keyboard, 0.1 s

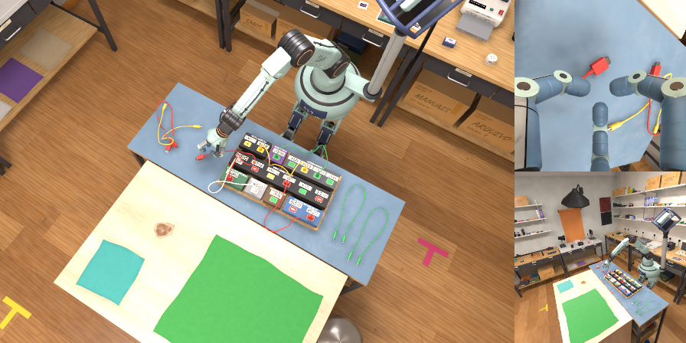R -185 1544 736, -48 87 -12, -75 -33 58, 24, tips 0 -20 133, 17 10 133, -18 10 133. Base. Camera 1626, 2 92 38, 100 -2 0

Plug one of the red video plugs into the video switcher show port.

> a4 f10 w3 k2 e2
